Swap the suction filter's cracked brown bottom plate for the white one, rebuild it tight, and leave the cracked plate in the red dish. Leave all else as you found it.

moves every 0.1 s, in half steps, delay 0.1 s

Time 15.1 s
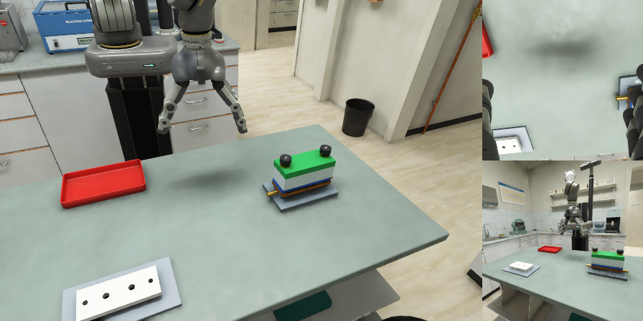C537 R479590405500600500598500519152t500408676i530590678m500590678r470590678e423468467

hold
B504500506
B515500521
R503502499 B528501539
B535502549
B534501547
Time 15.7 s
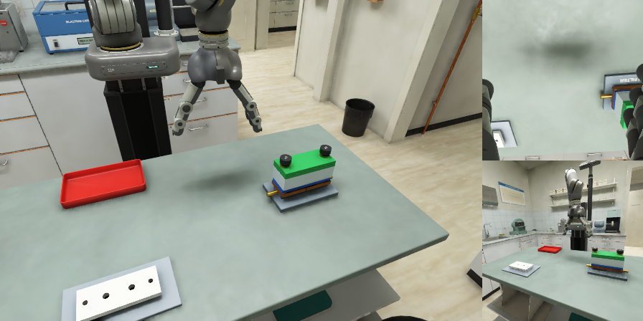C537 R491590404500600500596500527152t500408676i530590678m500590678r470590678e428468463

B525501535
B513500519
hold
R497498501
hold
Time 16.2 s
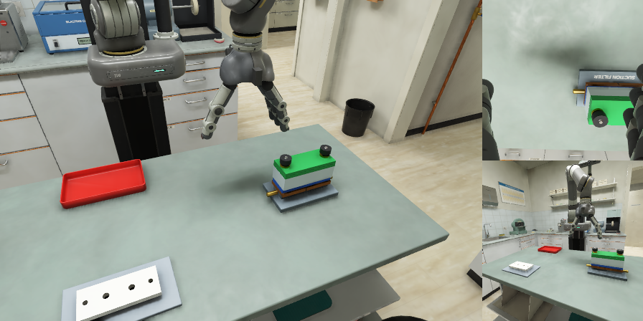C537 R504590404500600500593500536152t500408676i530590678m500590678r470590678e438468456

hold
R500500500
hold
hold
hold
R504500500500510500500t500506500i500494500m500494500r500494500
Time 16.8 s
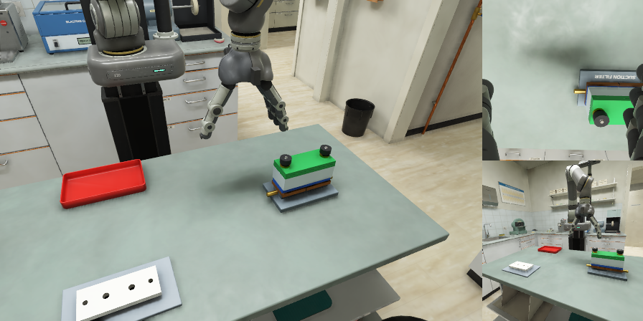C537 R504590404500600500593500536152t500408676i530590678m500590678r470590678e438468456

R510500499500524500500t500512500i500488500m500488500r500488500
R519502499500544500500i500489500m500489500r500489500
R529502498500562500500t500510499i500490499m500490499r500490499
R536502498500578500500t500508499i500490499m500490499r500489499
R540502498500590500500t500507500i500489500m500489500r500489500
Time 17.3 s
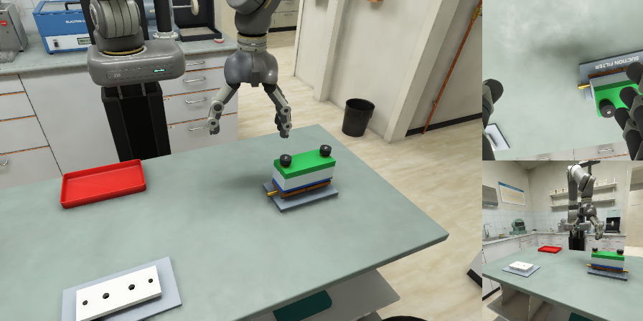C537 R508590404500600500600500504134t500420676i530577678m500577678r470577678e442469456

R540502498500594500500t500506500i500488500m500488500r500488500
R540502498498596499500t500507500i500487500m500487500r500487500
R540502498498596499500t500507500i500488500m500488500r500488500
R542502499500596500500t500508499i500488500m500488500r500488500
R542504499500596500500t500509499i500488500m500488500r500488500
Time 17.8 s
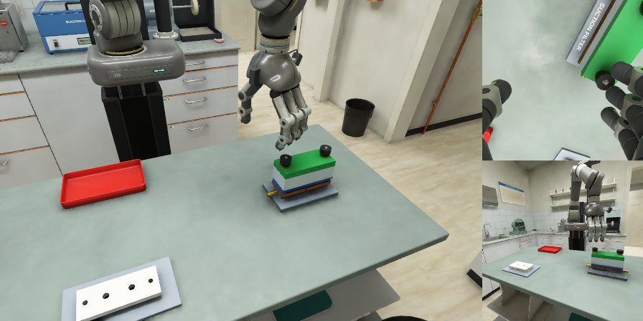C537 R519591403500600500564500423107t500429676i530559678m500559678r470559678e452474458

R542502499498596499500t500510500i500488500m500488500r500488500
R540502498498596499500t500510500i500488500m500488500r500488500
R540502498498596499500t500511500i500488500m500488500r500488500
R543504497501596498500t500511500i500488500m500488500r500488500
R542504499501594498500t500511500i500488500m500488500r500488500
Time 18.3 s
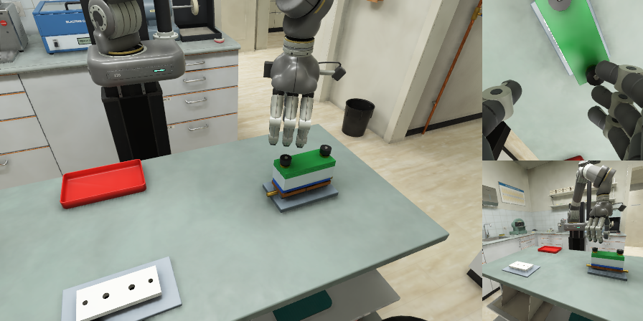C537 R531591403499600500477500403077t500442676i530542678m500542678r470542678e464480462

R540502498498596499500t500512500i500495500m500495500r500495500
R540502498498596499500t500512500i500495500m500495500r500495500
R542502499500596500500t500512500
R541504496500596500500t500512500
R541504496500594500500t500503500i500497500m500497500r500497500
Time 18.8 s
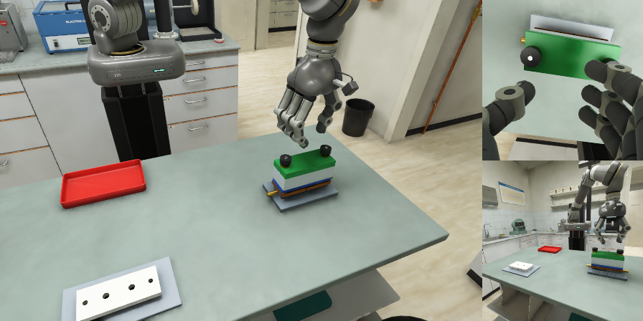C537 R543592402500600500408500461051t500458676i530532678m500532678r470531678e475488466

R539502500500592500500t500512497i500492498m500492498r500493498
R533502499498580499500t500502500i500499500m500499500r500499500
R526502499498562499500t500511498i500497499m500497499r500497499
R517502498500544500500t500500501i500504501m500504501r500504501
R510504499500530500500
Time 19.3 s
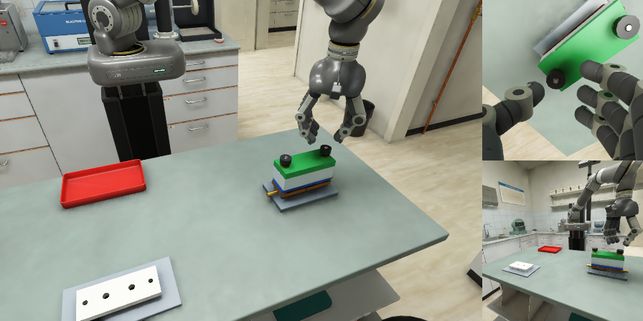C537 R553593402500600500407500538036t500467675i530527677m500527677r470527677e484498469

R505506499500520500500
R504502500500514500500
hold
hold
hold
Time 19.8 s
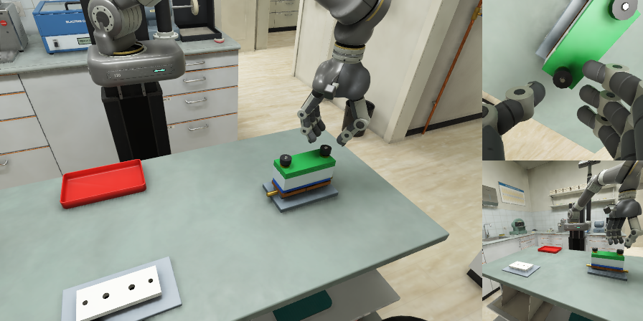C537 R555594402500600500416500555039t500468676i530530678m500530678r470530678e486501469

R498510499500504500500t500502500i500499500m500499500r500499500
R498520499500510500500t500507498i500497499m500497499r500497499
R499528497500514500500t500503500i500499500m500499500r500499500
R501534498498516499500t500508498i500496499m500496499r500496499
R500530500498514499500t500501500i500499500m500499500r500499500
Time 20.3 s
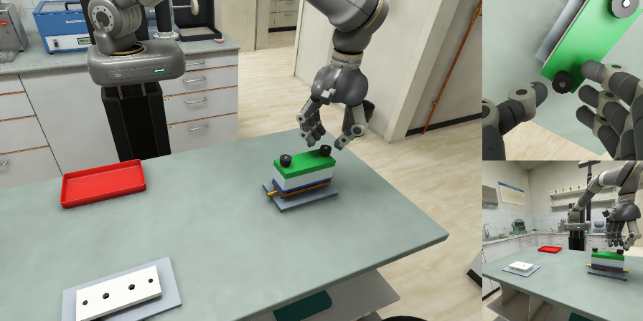C537 R554598402499600500420499560034t500471675i530528678m500528678r470529678e487503469

R500522500500512500500t500502501i500497501m500497501r500497501
R498514499500508500500t500502502i500497501m500497501r500497501
R498510499500504500500t500503501i500496500m500496500r500496500
R500504500501502498500t500504500i500495500m500495500r500495500
Rt500504500i500495500m500495500r500495500
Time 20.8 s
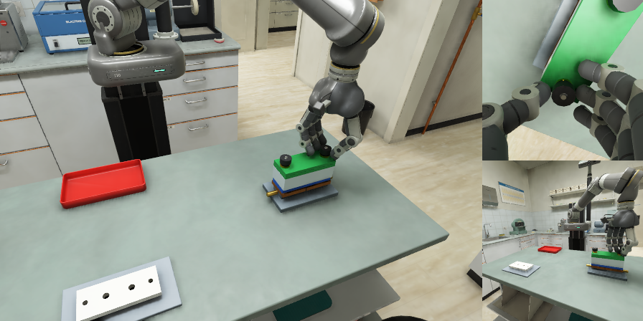C537 R554604401500600500426500567027t500475676i530525678m500525678r470525678e489505469

Rt500501500i500499500m500499500r500499500
R500500500t500510496i500496498m500495498r500496498
R500500500500498500500t500518492i500493497m500490496r500493497
R500500500500484500500t500519492i500492497m500489496r500492497
R499500502500464500500i500493498m500488496r500493498
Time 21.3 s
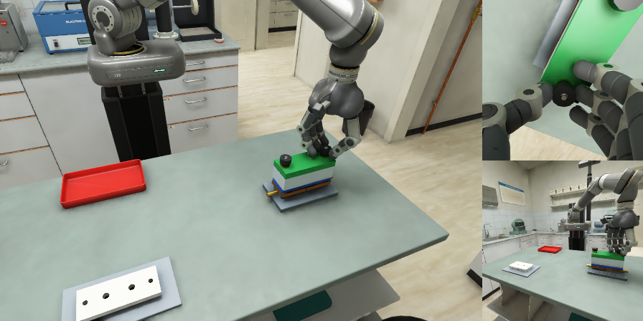C537 R555604401500600500426500567021t500479675i530519677m500523678r470519677e489505469

R498498503500442500500t500516494
R496498502500424500500t500515495i500498500r500499500
R496498502500408500500t500514495i500500501
R496498502500396500500t500512496i500502501m500488497r500501501
R496498502500392500500t500511496m500490498r500502501
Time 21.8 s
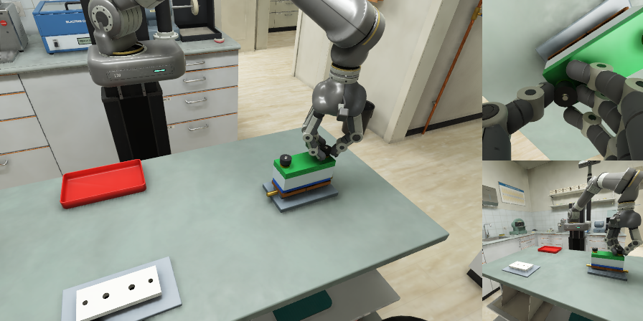C537 R555604401500600500401500514020t500480675i530513675m500524678r470513675e486504465

R495498501500392500500t500509497i500503501m500492498r500503501
R495500501500390500500t500507498r500503501
R495500501500390500500t500506498i500503501m500493498r500503501
R494500499500392500500t500505498m500492498
R494500499500392500500r500502501
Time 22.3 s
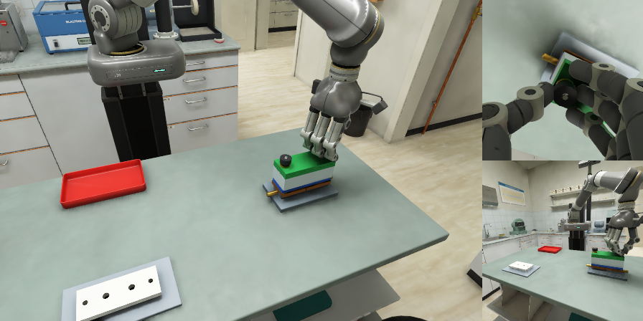C537 R555604402500600500438500422021t500480675i530516677m500524678r470516676e482501459

R494500499500392500500i500502500
R495500497500392500500t500507498i500501500m500491498r500500501
R495500497502392501500i500499500r500499500
R495500497502394501500
R498500496500396500500
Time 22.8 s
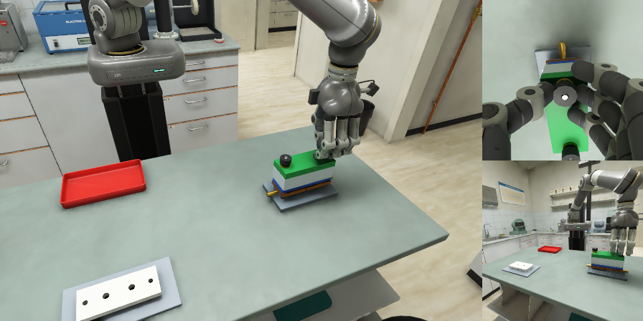C537 R554604402500600500535500406021t500479676i530518677m500524679r470517677e477499453

R498500496500398500500t500506498i500501500m500493498
R498500496500398500500t500505498r500501500
R498500496500398500500t500504499
R499500497500398500500
R499500497500398500500t500505499m500492498
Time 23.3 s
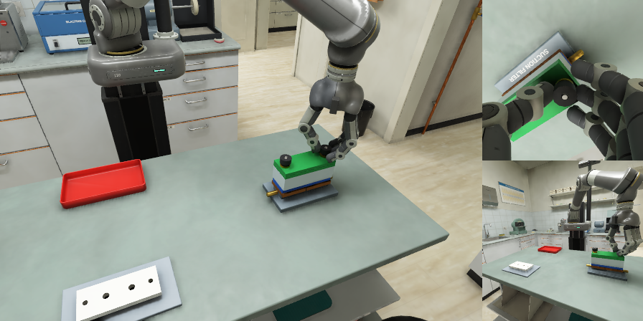C537 R554604402500600500597500478021t500479676i530517677m500524679r470517677e473499447

R499500497500398500500
R499500497500398500500
R501500498500398500500
R501500498499398502500t500504498m500494498
R501500498499402502500r500501500
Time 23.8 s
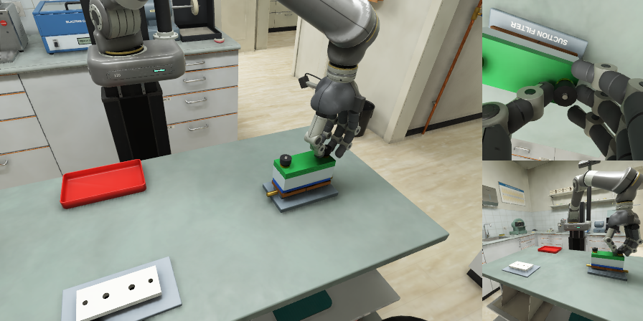C537 R554603401500600500572500569021t500479676i530518677m500524679r470518677e470501442

R501500498500410500500t500503499i500501501
R500500500500424500500t500502499i500501500m500497499
R500500500500444500500t500501500i500499500m500499500r500499500
R500500500500472500500t500499500i500501499m500501500r500501500
R500500500500508500500t500498500i500503500m500503500r500502500
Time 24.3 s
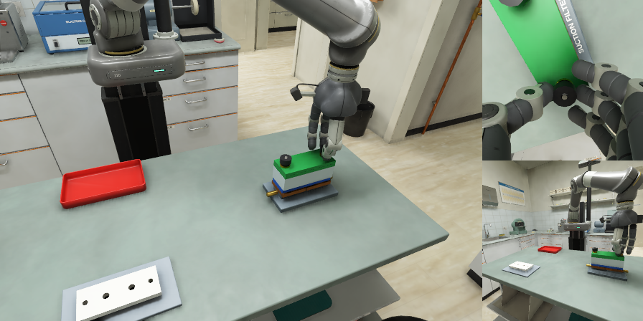C537 R554603401500600500503500600022t500478676i530518677m500524679r470519677e468503438

R499500502500540500500t500496500i500505500m500504500r500504500
R499500502500564500500t500491500i500508501m500507500r500508500
R499500502500582500500m500503500
R497500501500594500500t500495500i500505501m500500499r500506501
R499500502500600500500
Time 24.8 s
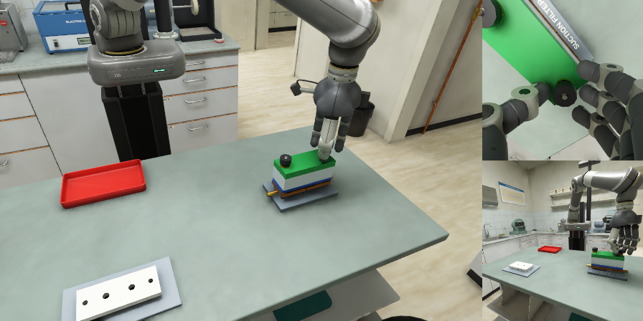C537 R554604401500600500544500590035t500472676i530525677m500530679r470525677e469502440

R500498500500602500500
R500498500500602500500i500501500m500499500
R499500502500602500500i500501500
R499500502500602500500
R499500502500602500500
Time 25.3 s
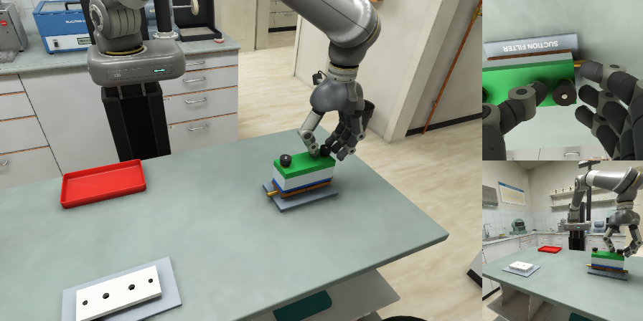C537 R554604401500600500599500514035t500470676i530527678m500529678r470528678e472500445

R500498500500602500500
R499498502500602500500
R501500503500602500500
R502500501500602500500
R502500501498602499500
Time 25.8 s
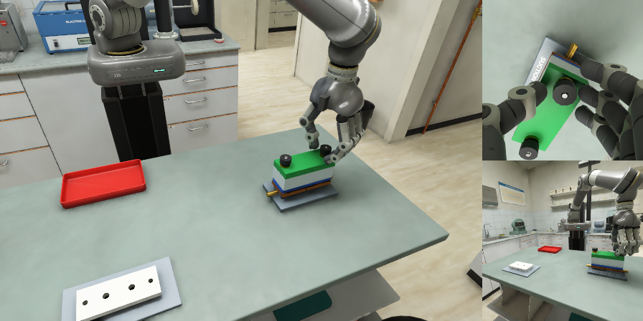C537 R554603402500600500566500425035t500470676i530528678m500528678r470528678e476499451

R500500500498604499500
R500498500500606500500
R501500498500606500500
R501500498500606500500
R500500500500606500500
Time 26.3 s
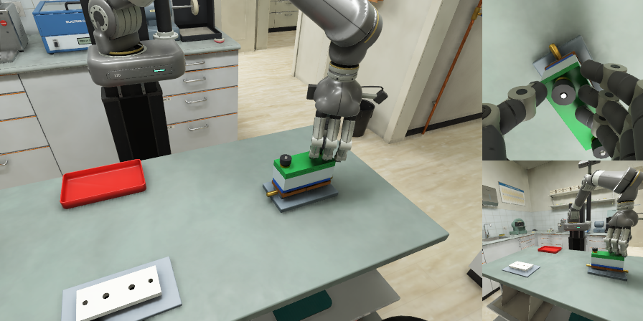C537 R554603402500600500471500404035t500470676i530528678m500528678r470528678e480500457

R500500500500606500500
R500500500500608500500
R501500498500608500500
R501500498500608500500
R498500499500606500500
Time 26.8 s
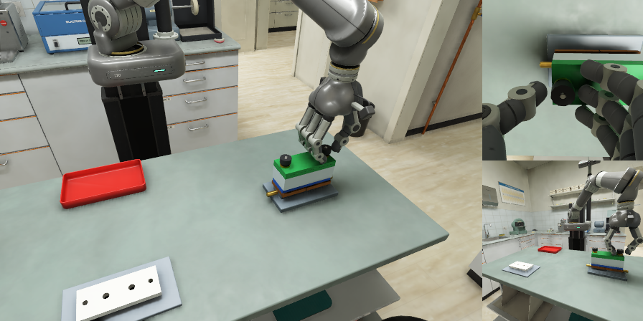C537 R555603402500600500403500476035t500470676i530528678m500528678r470528678e484502463

R498500499500596500500
R498500499499586502500t500503500i500498500m500497500r500497500
R500500500499568502500t500506500i500495500m500495500r500495500
R500500500500550500500m500495500r500495500
R498500499500528500500t500506500i500495500m500495500r500495500
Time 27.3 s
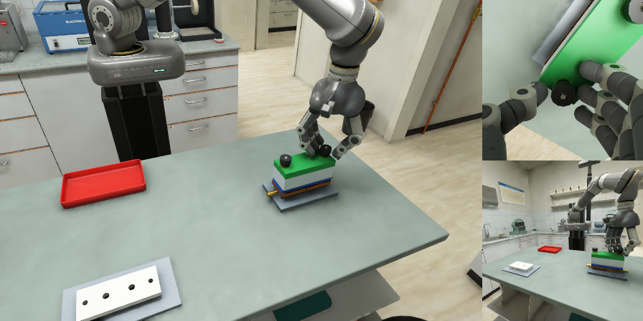C537 R555603401500600500419500558031t500472676i530526678m500526678r470526678e488505469

Rt500502500i500499500m500499500r500499500
Rt500507497i500497499m500496499r500496499
Rt500512495i500495498m500494498r500494498
hold
R500498500500486500500t500512496i500495499m500491498r500495499
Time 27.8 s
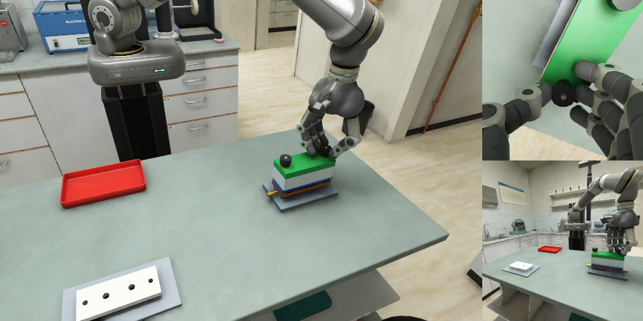C537 R554604401500600500427500568022t500478675i530521677m500523678r470520677e489506469

R499498502500468500500r500497499
R499498502500446500500m500491497
R499498502500426500500t500510497
R498498503501410498500t500508497
R498498503501398498500t500507498i500501501m500493498r500501501
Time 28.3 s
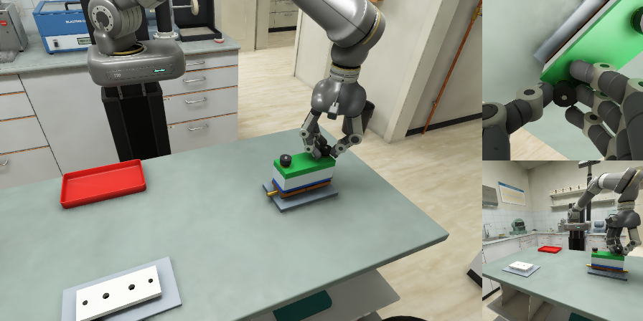C537 R555604401499600500406499535021t500479675i530516676m500523678r470515676e487504467

R496498502500392500500t500506498r500502501
R496498502500392500500i500502501
R496500502500392500500t500505498m500494498
R496500502500390500500t500504499m500495499r500502500
R495498501500390500500i500501500
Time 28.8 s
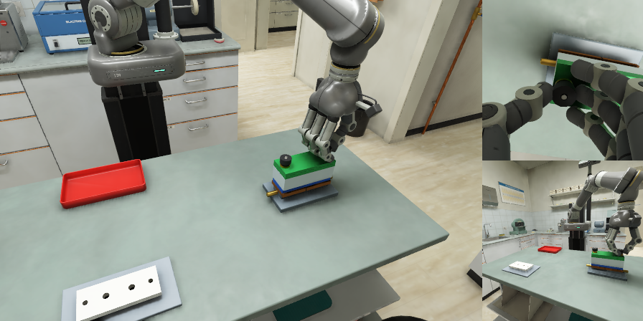C537 R555604402500600500420500440022t500478675i530518677m500523678r470516677e483501461

R496498500500392500500i500501500
R496500500500390500500
R496500500500390500500m500494499
R496500500500392500500
R497500498502396501500m500493498
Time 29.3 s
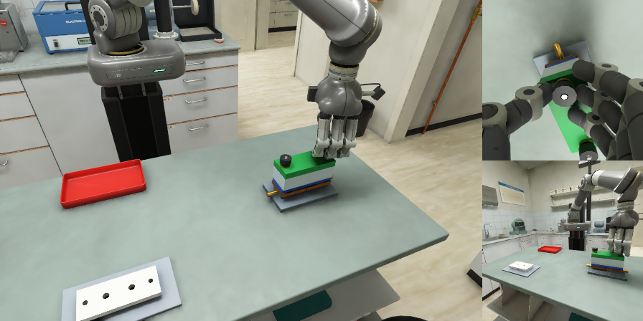C537 R554603402500600499511499401022t500478676i530519677m500524678r470518677e478499455

R497500498502396501500
R497500498500396500500m500494498
R497498498500398500500
R498500496500398500500t500503499
R499500497500398500500m500493498
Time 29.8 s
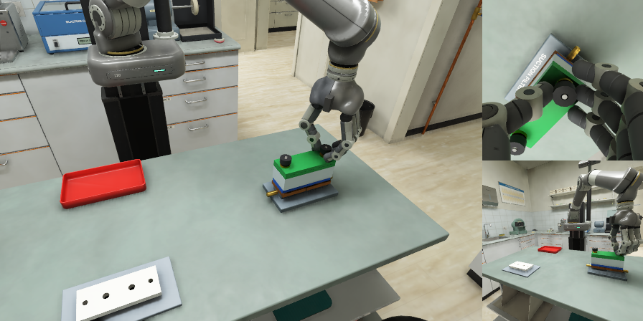C537 R554603402500600500589500455022t500478676i530519677m500524679r470518677e474499449

R499498497500398500500
R499500497500398500500
R499500497500398500500
R499500497500398500500
R501500498500398500500t500504499r500499500
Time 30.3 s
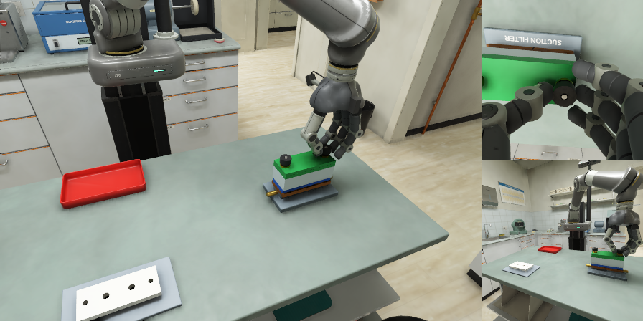C537 R554603401500600500587500550022t500478676i530519677m500524678r470518677e471500443

R501498498500400500500
R501500498500408500500
R500500500500422500500t500503499m500495499
R500500500500440500500t500501500m500499500
R500500500500464500500t500499500i500501500m500501500r500502500
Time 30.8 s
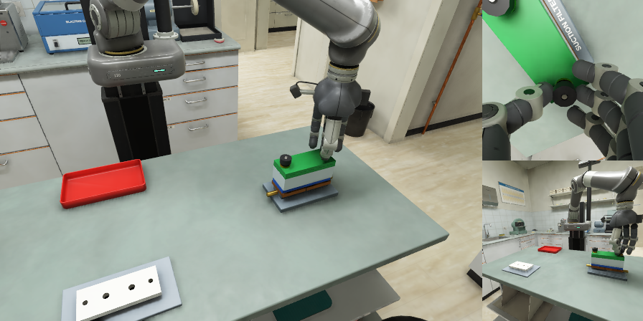C537 R554603401500600500515500599022t500478676i530519677m500524678r470517677e468502439

R500500500500500500500t500497500i500503500m500502500r500503500
R499500502499534502500t500496500i500504500m500503500r500505500
R499500502499562502500t500493499i500507500m500505499r500507500
R499500502500580500500t500494500i500506501r500507501
R498500499500592500500i500505501m500501500r500506501
